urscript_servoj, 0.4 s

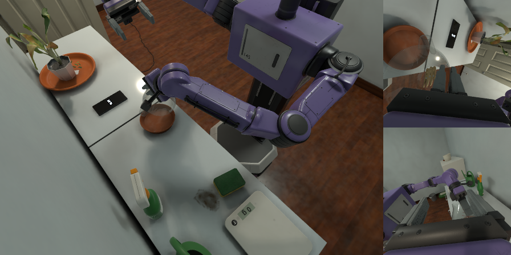R joints 132 77 65 95 20 -85 142, 480 -255 1204, 9 98 -15, 98 -11 -14, 94. L joints 85 9 109 77 75 71 52, 540 -173 1029, 9 -74 -67, 9 -66 74, 14. Torso joints 680. Camera 740 315 1562, -33 -42 -85, -75 66 -3
servoj([2.3019, 1.3513, 1.1288, 1.6523, 0.3469, -1.4854, 2.4704]) # right
rq_move(0) # right
servoj([1.4825, 0.1515, 1.9026, 1.3361, 1.3140, 1.2426, 0.9069]) # left
rq_move(218) # left
set_torso([0.680])

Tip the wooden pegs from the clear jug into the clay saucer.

servoj([2.3020, 1.3520, 1.1290, 1.6532, 0.3471, -1.4851, 2.4702]) # right
servoj([1.2290, 0.0409, 2.0507, 1.1631, 1.5258, 1.1077, 0.6795]) # left
rq_move(255) # left
